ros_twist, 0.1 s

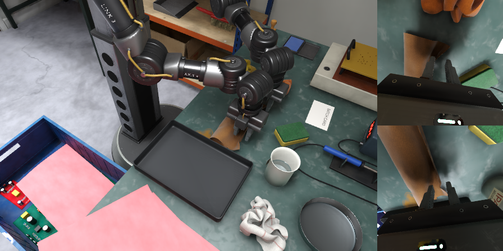R 496 -119 44, 0 0 -100, 100 -1 0, 30. L 500 38 40, 0 10 -100, 100 -1 0, 26. Base. Camera 637 -634 741, -35 51 -79, 83 56 0

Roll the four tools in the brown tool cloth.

right_twist: {linear: {x: -0.012, y: 0.020, z: 0.039}, angular: {x: 0.00, y: 0.00, z: 0.00}}
right_gripper: {position: 0.039}
left_twist: {linear: {x: 0.001, y: 0.020, z: 0.052}, angular: {x: 0.00, y: 0.00, z: 0.00}}
left_gripper: {position: 0.030}
cmd_vel: {linear: {x: 0.000, y: 0.000}, angular: {z: 0.00}}
